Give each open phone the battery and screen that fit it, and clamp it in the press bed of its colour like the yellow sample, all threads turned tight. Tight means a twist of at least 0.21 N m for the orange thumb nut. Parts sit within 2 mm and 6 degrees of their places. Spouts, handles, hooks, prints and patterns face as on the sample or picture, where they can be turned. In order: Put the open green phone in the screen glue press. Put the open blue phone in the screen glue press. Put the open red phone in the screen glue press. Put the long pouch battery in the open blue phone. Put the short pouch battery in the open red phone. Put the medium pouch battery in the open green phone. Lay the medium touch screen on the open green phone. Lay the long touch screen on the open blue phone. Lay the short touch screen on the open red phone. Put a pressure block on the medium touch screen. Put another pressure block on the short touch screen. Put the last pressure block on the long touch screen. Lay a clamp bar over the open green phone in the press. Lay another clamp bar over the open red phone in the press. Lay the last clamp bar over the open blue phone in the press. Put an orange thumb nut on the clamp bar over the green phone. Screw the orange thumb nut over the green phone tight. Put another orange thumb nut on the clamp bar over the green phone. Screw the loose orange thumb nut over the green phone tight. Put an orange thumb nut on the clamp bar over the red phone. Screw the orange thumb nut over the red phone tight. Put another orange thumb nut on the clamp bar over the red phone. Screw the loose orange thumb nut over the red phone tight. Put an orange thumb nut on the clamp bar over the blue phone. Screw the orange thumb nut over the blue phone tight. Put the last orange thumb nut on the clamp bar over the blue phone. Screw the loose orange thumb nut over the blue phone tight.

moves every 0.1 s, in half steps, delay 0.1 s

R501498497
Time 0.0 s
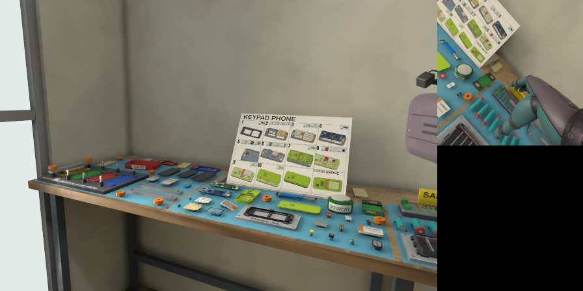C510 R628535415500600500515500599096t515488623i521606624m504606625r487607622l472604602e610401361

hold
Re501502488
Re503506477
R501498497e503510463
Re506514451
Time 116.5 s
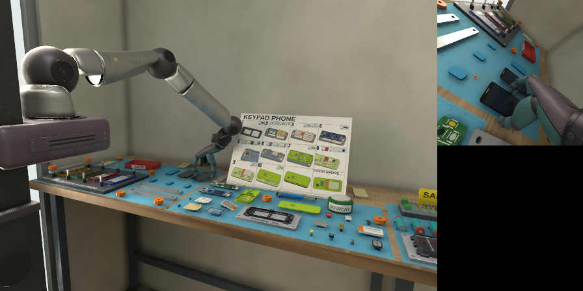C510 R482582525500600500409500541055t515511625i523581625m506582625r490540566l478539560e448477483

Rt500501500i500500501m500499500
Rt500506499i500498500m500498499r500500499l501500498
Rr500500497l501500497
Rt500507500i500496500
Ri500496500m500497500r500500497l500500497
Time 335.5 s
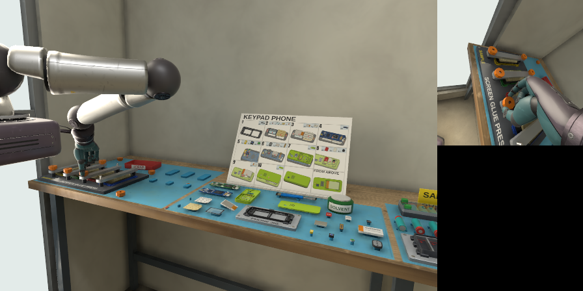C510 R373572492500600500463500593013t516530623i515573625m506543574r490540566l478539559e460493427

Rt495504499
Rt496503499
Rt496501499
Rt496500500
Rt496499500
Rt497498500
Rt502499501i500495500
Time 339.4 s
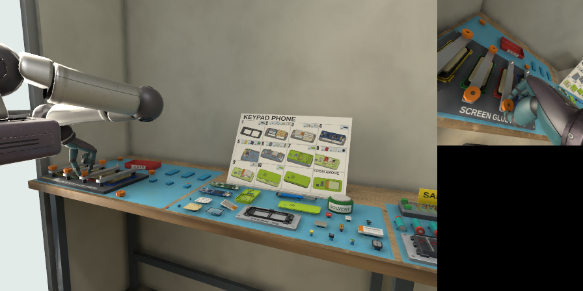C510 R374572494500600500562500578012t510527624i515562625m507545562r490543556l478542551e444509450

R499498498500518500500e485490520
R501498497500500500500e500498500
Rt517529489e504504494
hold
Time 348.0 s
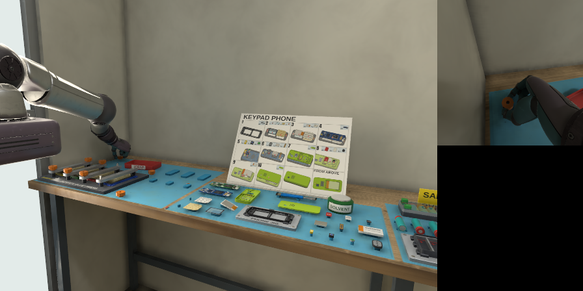C510 R370579595470585543582500557012t516528624i515567625m506544564r490541557l479541552e399515476

R519400474500480500500
R537410446500452500500e639462452
R550436418500426500500t501508498i501492498r500501499l500501500e668480426
R552462397500410500500t501510497i501490497e670494405
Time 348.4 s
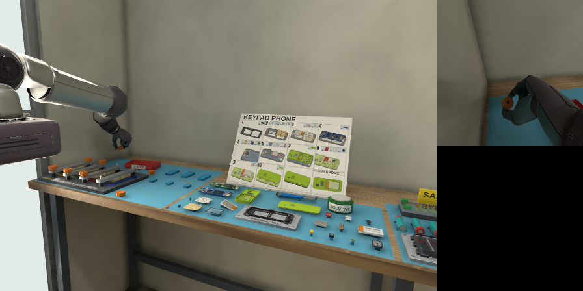C510 R372566591465585539574500567012t516528624i515567625m506544563r490542557l478541552e410508474

R545480392501404502500t502513497i502488497r500501499l500501499e644498406
R536490396501406502500t502514496i502486496
R533494404501410502500t501516495i502484495m500501499e582504430
R532494411501412502500t501517495e556528439
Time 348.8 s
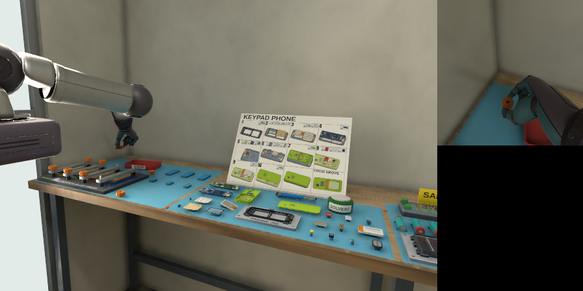C510 R379563574451585517535501594011t516529624i515566625m506545563r490543556l478542551e433507461

R530494412503410501500t501516495
R528494408503406503500
R528496402502398504500e501554478
R528496393502394504500e490544493
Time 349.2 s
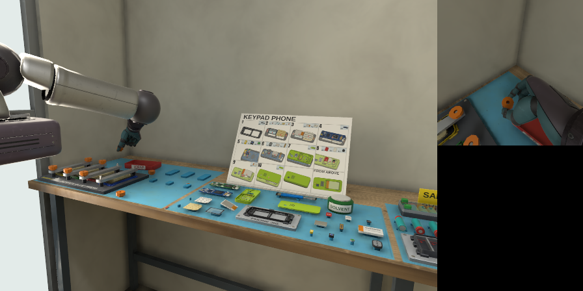C510 R383563560449586493489501599011t516529624i515566625m506545563r490543556l478542551e441512452

R530498383502390504500e485528505
R529502381502394504500e483514512
R528510388500406504500
R523518406500424504500
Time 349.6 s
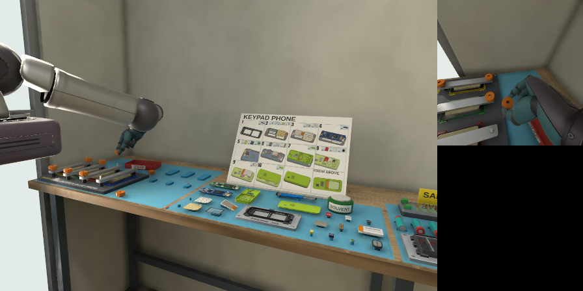C510 R388563542459586468439501579011t516529624i515566625m506545563r490543556l478542551e440517451

R516522433499448503500
R508522459498468501500
R503514479t500514496i502485496
Rt500509498i502490498r500501499
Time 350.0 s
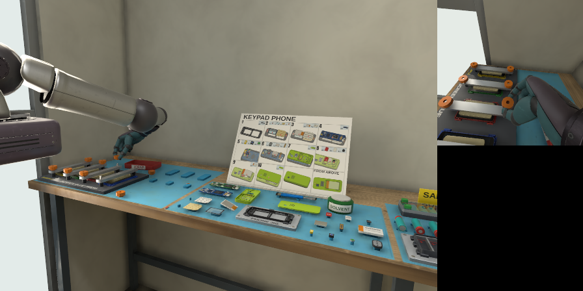C510 R391566532469585458419500559011t516529624i515566625m506545563r490543556l478542551e439518452

Rt499506498i501493498
hold
Rm500499501r500500501
Rl501499501
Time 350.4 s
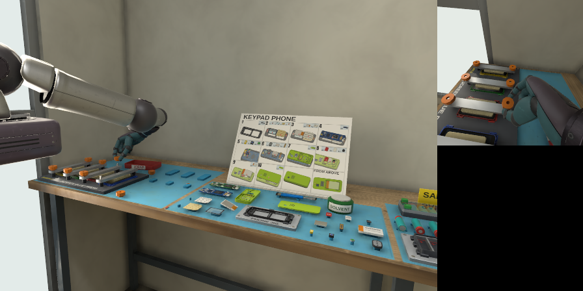C510 R391567531470585456418500557012t515528624i515566625m506545563r490543556l478542551e438518452

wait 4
R500506496
R499512494
R499518494t501508499
R500520496
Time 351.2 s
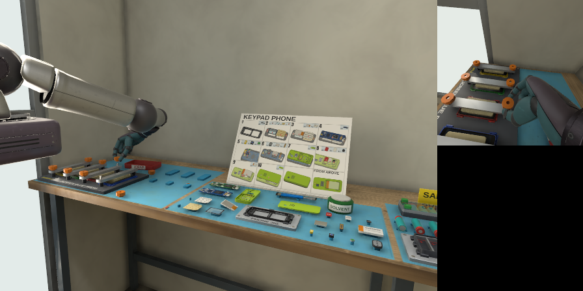C510 R391568531470585456418500557012t515528624i515566625m506544563r490543557l479541552e438518452

R499522498
R499520498500502500500
R501514497500516500500
R502508495500532500500e529526454
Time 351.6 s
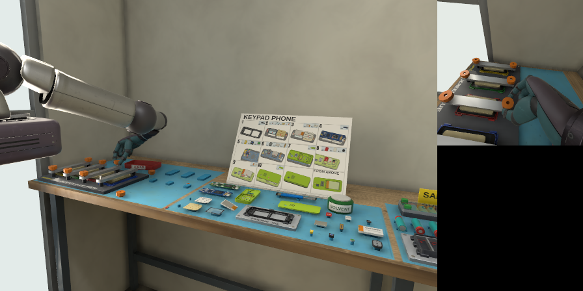C510 R391571531470585457418500558012t515528625i515566625m506544563r490543557l479541552e438519452

R506502493502558499500e555530418
R505500491502580499500t501509498e574516392
R507500490502600499500t501511497i501491498e583498374
R505500487501610502500t501513497i502489498r500500499e582478375
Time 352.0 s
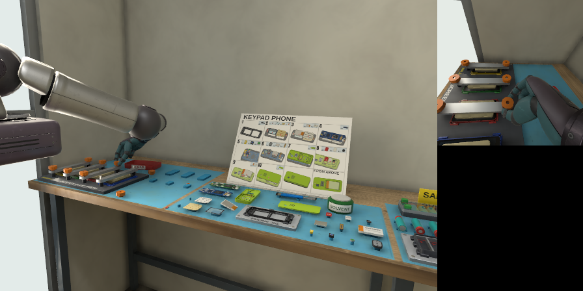C510 R391572531461585465434501575012t516528625i515566625m506544563r490543557l479541552e444522443

R503500488502604504500t500514496i502488497m500501499l500501499e569454401
R501500488502592504500t500516495i502486496
R499500487503578503500t500518494i502485495e541424459
R497500488503570501500t500518495e528440474
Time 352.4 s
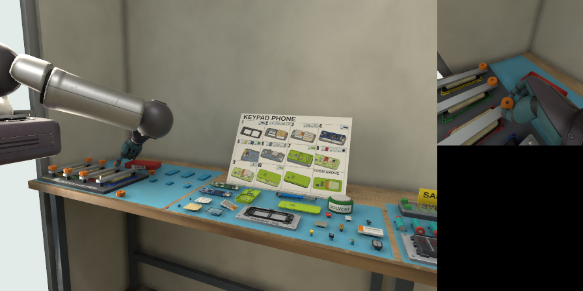C510 R392572530449585490482501598012t517528625i516565625m506545563r490543556l478542551e456517427

R495500489501562502500e514478478
R496498491501550502500e504510480
R498498495501536502500e499526483
R498500496503522501500
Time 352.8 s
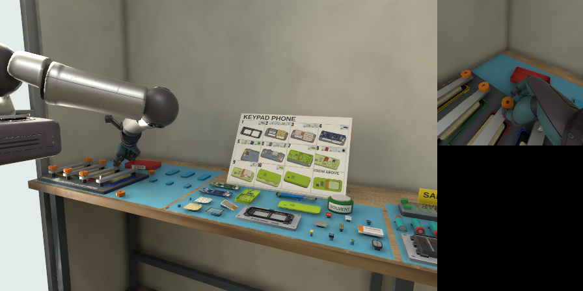C510 R391572530448585508516500599011t516529624i516566625m506545562r490543556l478542551e459511423

hold
hold
R499500498500502500500t503516495i502483495
hold
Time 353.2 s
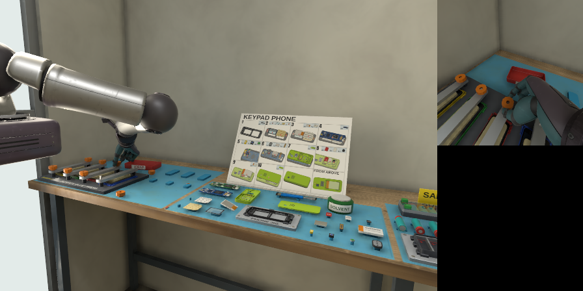C510 R391572530448585514525500597011t515529624i516566625m506545562r490543556l478542551e459514421

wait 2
Rt501508498i501492498
Rt499500500i500499500
Rt500498500i500502500
Rt500496500i500504500
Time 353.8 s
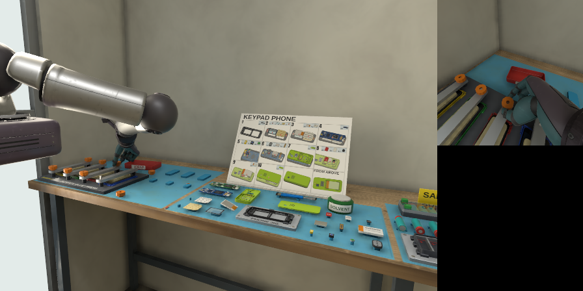C510 R391572530448585514526500597013t516528624i515567625m506545562r490543556l478542551e459514421

Rt500492500i500506500m500499503r500499502l500499501
R498498501i500506500m500499506r500500504l501497503
Rt499496500i500502500r500499503l500499504
Rm500500506r500498506l500499503
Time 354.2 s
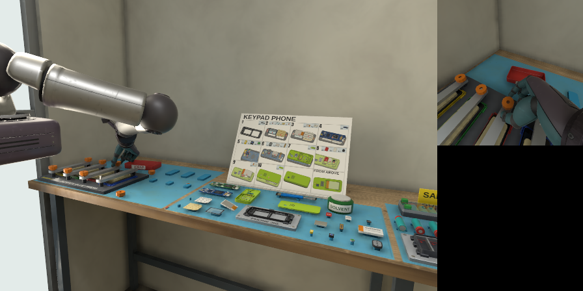C510 R391572530448585514526500597023t516521624i515574625m506544567r490542559l478540553e459514421

R500498504m500500505r500498505l500499505
R501496513m500499505r500499505
R496496524r500500502l501499504
R482496532499500498500r500500502l501500502
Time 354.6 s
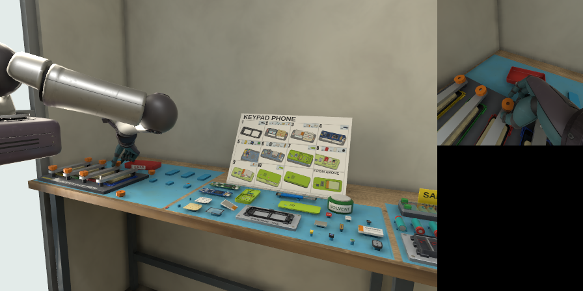C510 R391572531449585514526500597023t515520624i515573625m506543573r490540565l478539558e458514422

R478498543498500496500
R486498552
R506500552499500494500t502506499
R531498543t501508499
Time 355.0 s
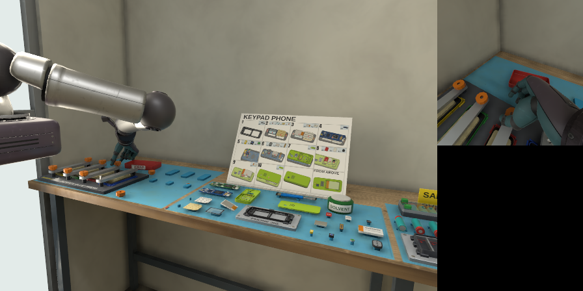C510 R388572537449585513525501597029t516514625i515573625m506543574r490540566l479539560e456513428

R548498522500502491500t498510499
R555500495499502492500t494509499
R542502468498500490500t492505499
R521502449498500490500t492500500
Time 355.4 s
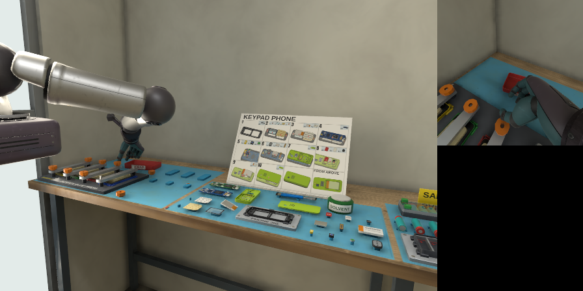C510 R394572541453587513526500597017t519526623i515573625m506543574r490540566l479539560e456510431

R493500446498498490500t495497501
R467498456498500490500t497494501e503510488
R452498476497500488500t500492501e492512512
R444498501497500488500t503490502
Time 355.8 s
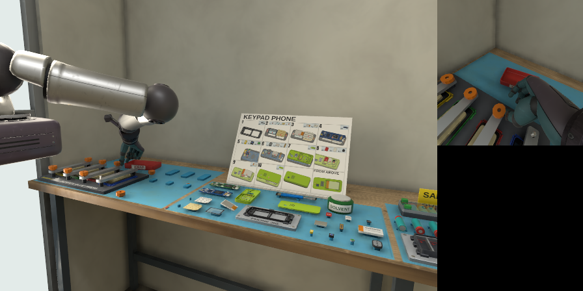C510 R395572534458590512526500597014t508529622i515573625m506543574r490540566l479539560e458508427

R451500527497500488500t507490502
R467500548497500488500t510495502
R496500554499500487500t514503501
R525498546498500486500t511510501
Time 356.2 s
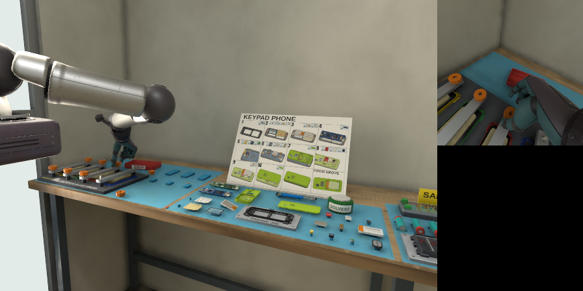C510 R389572537463593509525500597035t512508625i515573625m506543574r490540566l479539560e455509433

R544498524498500486500t506513500
R551498497497500484500t500513499
R541498470495500485500t497510499e512484483
R520500452495500485500t495503500
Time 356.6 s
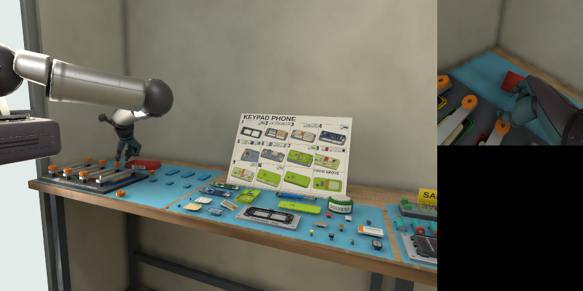C510 R394572541470595508526500597018t526524624i515573625m506543574r490540566l479539560e453505438

R496500447495500485500t492497501
R468502453498500486500t490490502
R452502471496500486500t489483503
R443504495496498486500t492476504
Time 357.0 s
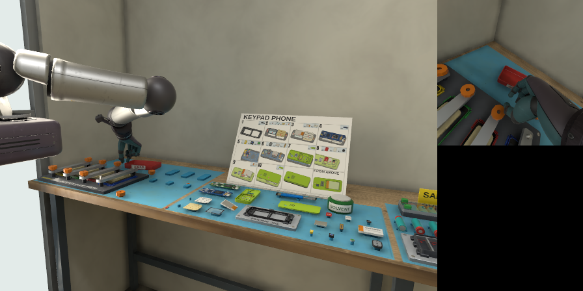C510 R396571535478597507527499596002t515541620i515573625m506543574r490540566l479539560e455503435

R446506522496498486500t499472504
R463508543496498486500t506473504
R485504549497500488500t514482503
R514502544497500488500t519498503e476494535
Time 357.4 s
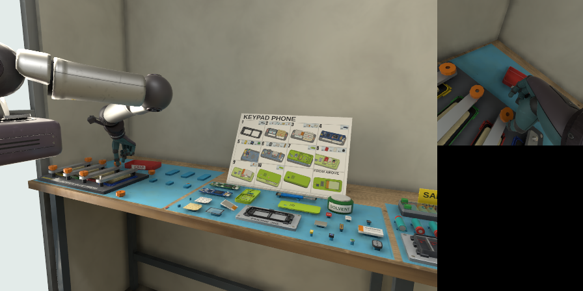C510 R390572537485599504525500597039t498504622i515573625m506543574r490540566l479539560e452501442

R537500527500502489500t519511502
R550500504500502489500t511519501
R545498477500502489500t502523500
R530498455499500487500t496525500
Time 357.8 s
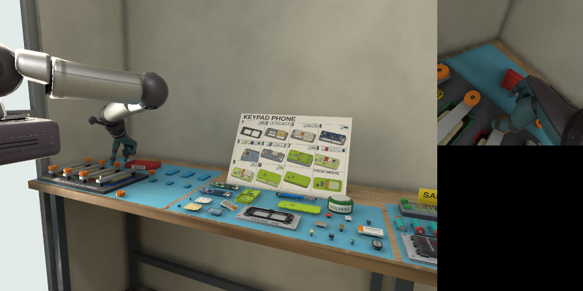C510 R392572540490599502526500597041t531502624i515573625m506543574r490540566l479539560e449500446

R510498449t490523500
R488498455498498490500t484520500
R471498476498498490500t481515499e488500517
R462498504t480511499
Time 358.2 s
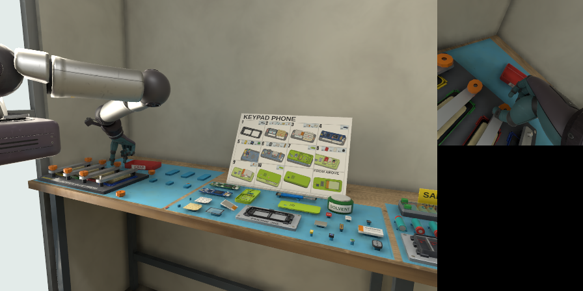C510 R392572534495600502526500597021t534522624i515573625m506543574r490540566l479539560e451498444

R468498530499496492500t483509499
R481498550499488494500t485507498
R503498556500482496500t485507498
R527498549501476497500t487506498
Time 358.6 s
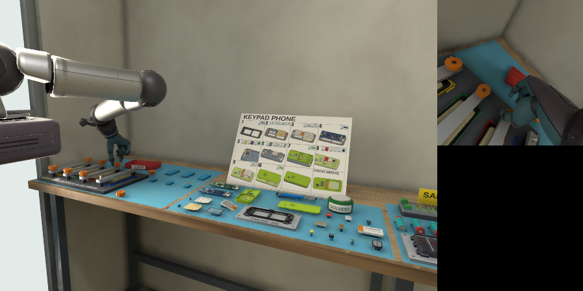C510 R388572537499600500523500597016t516526623i515573625m506543574r490540566l479539560e447498449

R543498527501474497500t489502498
R548498500500474500500t497496500e525494469
R537496475500474500500t507492502
R521496455500474500500t509492502
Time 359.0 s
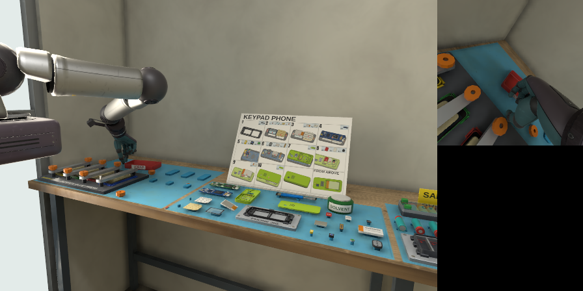C510 R393573542500600500510500599015t506528622i515573625m506543574r490540566l479539560e447496449

R499498445500478500500t507494502
R478498442500484500500
R468500449t504496501
R469498461
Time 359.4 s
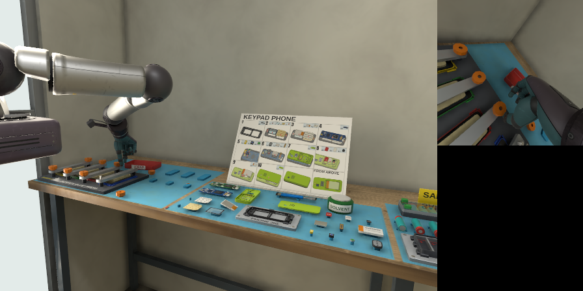C510 R394572534500600500499500600021t511522624i515573625m506543574r490540566l479539560e452495442

R480498476t506498500
R492500486t502500500
Rt500501500
Rt499501500
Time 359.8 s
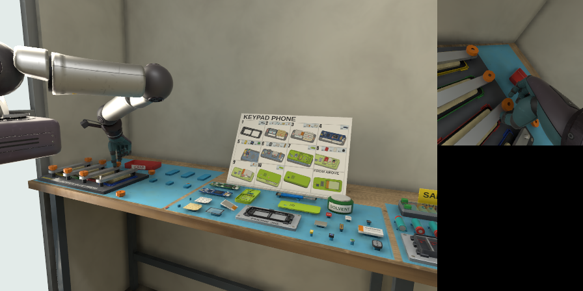C510 R390572530500600500498500600023t517519624i515573625m506543574r490540566l479539560e452495441

hold
Rt499500500
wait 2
R503498507500532500500e491522513
R501498517500558500500e475534533
R489498529500558500500
